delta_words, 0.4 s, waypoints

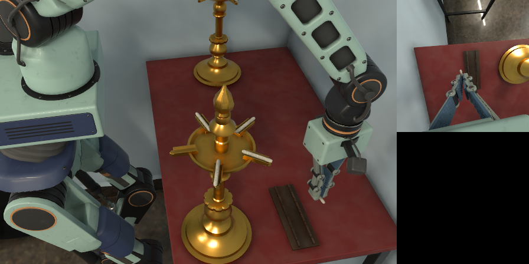R 243 645 473, 1 100 -1, -93 0 -36, 5. Base. Camera 1466, 0 71 70, 100 0 0

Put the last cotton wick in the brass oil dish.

R left 81 up 118 away 41 ccw 20 tipleft 1 close 5 B500500500
